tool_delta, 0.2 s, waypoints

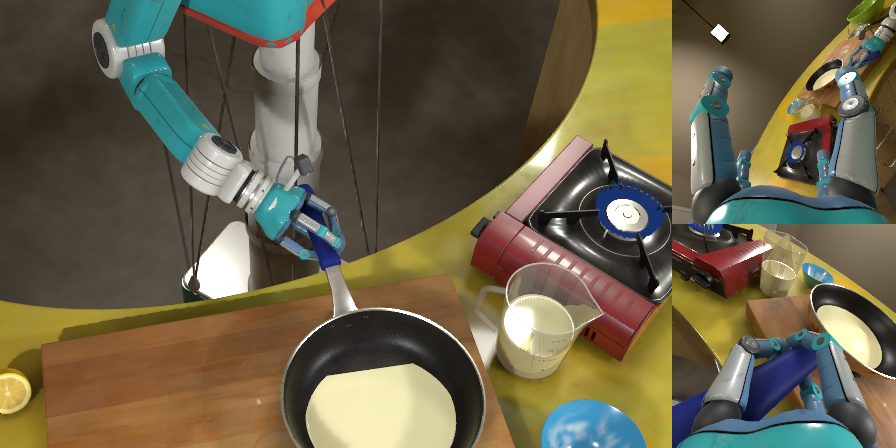R 51 1141 863, 85 37 -38, -51 41 -75, 1, tips 0 -7 121, 13 0 121, 0 8 122, 5 0 118. L 350 870 1246, -20 7 -98, -98 -1 20, 126, tips 0 73 123, 73 0 123, 0 -73 123, -73 0 123. Camera 1268, 3 78 62, 100 -4 0

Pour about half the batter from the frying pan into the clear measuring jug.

R507502491504504498499t500525480i468500473m500463464r529500468 L500501500
